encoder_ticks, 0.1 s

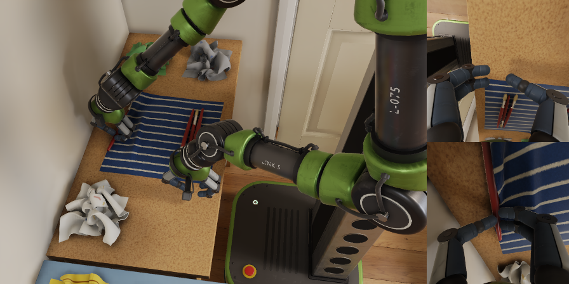R joints -26 27 26 -52 -29 -104, 561 -39 768, 0 -1 -100, -99 17 0, 2, tips 0 -10 129, 12 9 131, -12 9 131. L joints -29 -25 96 -30 -38 -132, 310 132 816, -1 0 -100, 100 0 -1, 24, tips 0 21 129, 12 -20 131, -12 -20 131. Torso joints 803. Base. Camera 173 586 1697, 10 -56 -82, -99 -14 -3
1758,2351,2349,1458,1722,870,2,0,-10,129,12,9,131,-12,9,131,1713,1758,3139,1704,1610,544,24,0,21,129,12,-20,131,-12,-20,131,803,0,0,2048

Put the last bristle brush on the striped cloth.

1759,2331,2398,1497,1704,825,0,0,-6,127,12,6,129,-12,7,129,1713,1758,3139,1703,1610,545,24,0,21,130,12,-20,131,-12,-20,131,803,0,0,2048
